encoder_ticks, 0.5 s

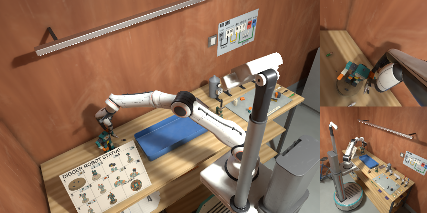R joints -31 50 57 -22 45 6, 772 429 200, -2 0 -100, 94 33 -2, 12, tips 22 45 176, 21 91 178, 9 64 89, -14 61 80, -31 60 72. Torso joints 557. Base. Camera -339 650 1251, 66 -37 -65, -58 -81 -12
1692,2618,2691,1796,2560,2119,12,22,45,176,21,91,178,9,64,89,-14,61,80,-31,60,72,557,0,0,2048

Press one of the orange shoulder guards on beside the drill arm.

1691,2616,2687,1794,2573,2114,0,26,75,165,26,60,167,9,64,89,-15,61,80,-31,60,72,556,0,0,2048
